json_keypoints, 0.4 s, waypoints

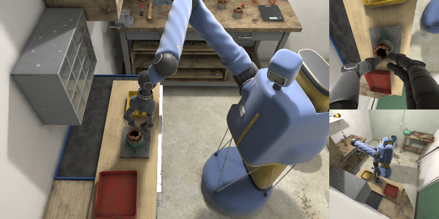R 726 43 177, 24 10 -97, -93 32 -19, 16, tips 0 -20 176, 15 19 178, -15 18 178. Camera 735 712 1143, -12 -60 -79, -98 19 0
{"arm": {"points": [697.8, 31.1, 293.1, 742.8, 37.0, 180.6, 709.4, 48.5, 173.6], "thumb": [0.0, -20.1, 176.2], "index": [15.2, 18.7, 178.1], "middle": [-15.2, 18.2, 177.8]}}

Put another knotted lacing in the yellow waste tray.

{"arm": {"points": [698.1, 30.3, 263.8, 737.3, 38.2, 150.0, 715.3, 45.8, 145.4], "thumb": [0.0, -13.8, 176.2], "index": [15.2, 11.0, 178.1], "middle": [-15.2, 11.7, 177.8]}}
